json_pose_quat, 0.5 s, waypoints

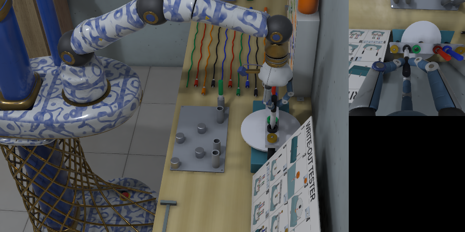R 649 -136 229, 0 0 -100, 51 86 0, 10, tips 0 -13 146, 10 6 146, -12 7 146. Base. Camera 544 -1331 1302, -11 72 -68, 99 8 -7
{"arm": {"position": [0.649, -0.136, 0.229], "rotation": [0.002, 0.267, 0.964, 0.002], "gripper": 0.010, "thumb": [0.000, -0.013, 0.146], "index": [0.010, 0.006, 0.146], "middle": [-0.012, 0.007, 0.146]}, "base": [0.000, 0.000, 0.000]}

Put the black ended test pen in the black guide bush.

{"arm": {"position": [0.650, -0.135, 0.219], "gripper": 0.000, "thumb": [0.000, 0.004, 0.136], "index": [-0.011, -0.007, 0.131], "middle": [0.009, -0.006, 0.131]}}
